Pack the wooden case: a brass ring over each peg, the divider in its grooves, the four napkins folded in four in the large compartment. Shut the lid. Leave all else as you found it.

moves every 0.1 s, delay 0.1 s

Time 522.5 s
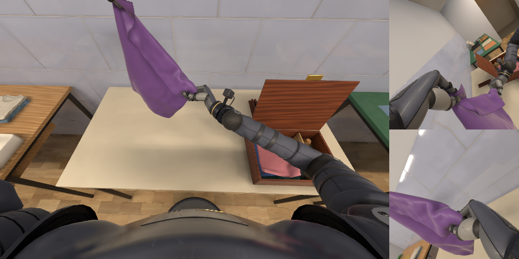C558 R492597358403513521521500598000t513543624i520551626m502546625r487547621l473549609e601602284 L452529364536591522412541475000t515459625i521450626m505450625r487453622l473451610e382534289 E500557

R510493505499502488500 L492513508499488500500
R510491507499502488500 L492513509499488500500
R509491508499501488500 L492514510499488500500
R509491510499501488500 L492515510499488500500
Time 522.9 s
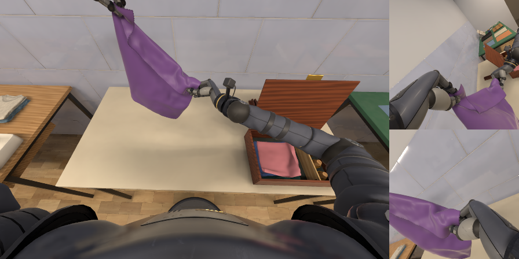C558 R496595360407528523524498597000t513543624i520551626m502546625r487547621l473549609e605593289 L449534367532591526418541460000t515459625i521450626m505450625r487453622l473451610e379535286 E500557

R509490511500502488500 L491515509498488500500
R508489510500502488500 L491515509498488500500
R508489510499501488500 L491514510499488500500
R508490510499501488500 L492514510499489500500
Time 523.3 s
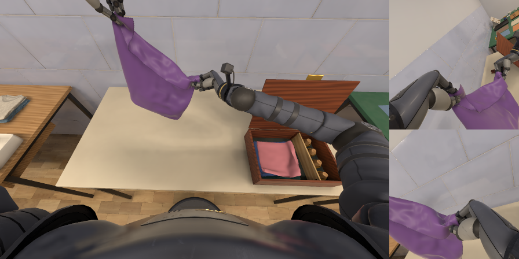C558 R500590365415546525525494597000t514543624i520551626m502547625r487547621l473549609e608578296 L444542372527592530428539443000t515459625i521450626m505450625r487453622l473451610e376536283 E500557

R508490510499502488500e501473511 L492515509499488500500
R508490510499502488500 L492515509499488500500
R508490510500502488500 L492514509499488499500
R508490510500501488500 L493514509498488499500
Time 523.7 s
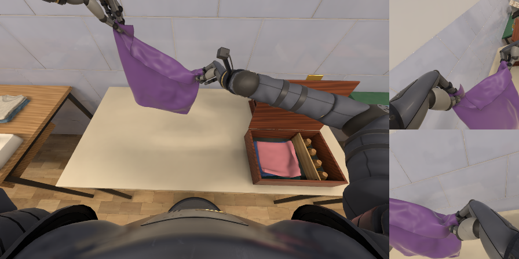C558 R504587370425561527527490596000t514543624i520551626m502547625r487547621l473549609e607568301 L441548377522592532440539430000t515459625i521450626m505450625r487453622l473451610e375537281 E500557

R507490511500501488500 L494514509498489499500
R506490511500501489500 L495513509498489498500e500497499
R505490511501500489500 L496513508498489497500
R505490511501500488500 L497512508499489496500
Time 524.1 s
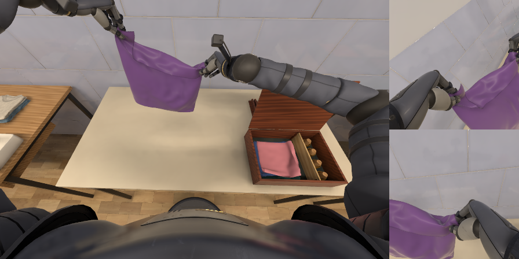C558 R507583375437572528525485596000t513543624i520551626m502547625r487547621l473549609e605560304 L438555381519593532454538420000t515459625i521450626m505450625r487453622l473451610e375537280 E500557

R504490511502499488500 L497513508498489496500
R503490512502499488500e493481507 L496513507498489496500
R503491512502499488500 L497512508498489496500
R503490511502499488500 L497512508498489496500
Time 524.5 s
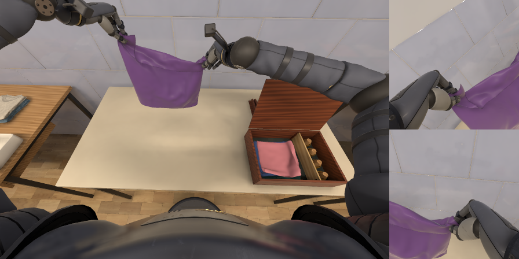C558 R509579380449581529521479595000t513543624i520551626m502546625r487547621l473549609e602554307 L437559384520592533468538413000t515459625i521450626m505450625r487453622l473451610e375537281 E500557

R504490511502499489500 L497512508498488496500
R504491511502499489500 L497512507498488496500e503499505
R504491511502500488500 L497512507498489496500e503499505
R503490511503499488500 L497513507498489496500
